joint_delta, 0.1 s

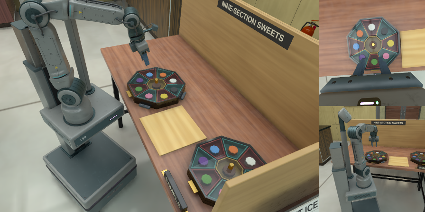R joints -40 -12 14 115 7 62 -13, 254 311 196, 11 24 -96, 90 -43 -1, 39. Torso joints 326. Base. Camera 914 -368 790, -46 56 -69, 75 66 3

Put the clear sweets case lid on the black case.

done
